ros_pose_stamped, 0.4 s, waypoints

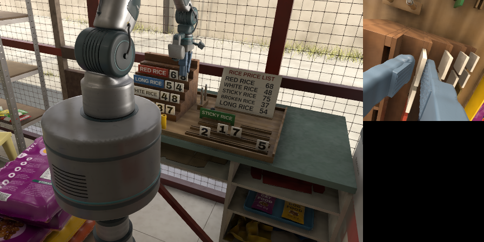R 558 -15 188, -1 0 -100, -100 -1 1, 14. Base. Camera -620 -513 594, 82 35 -45, 41 -91 5
pose: {position: {x: 0.5581, y: -0.0153, z: 0.1875}, orientation: {x: 0.712, y: -0.702, z: -0.003, w: 0.000}}
gripper: {position: 0.0140}
base: {forward: 0.0000, left: 0.0000, turn_left: 0.000}

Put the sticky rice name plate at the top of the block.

pose: {position: {x: 0.5433, y: -0.0667, z: 0.2010}, orientation: {x: 0.712, y: -0.702, z: -0.002, w: 0.000}}
gripper: {position: 0.0200}
base: {forward: 0.0001, left: 0.0001, turn_left: 0.000}
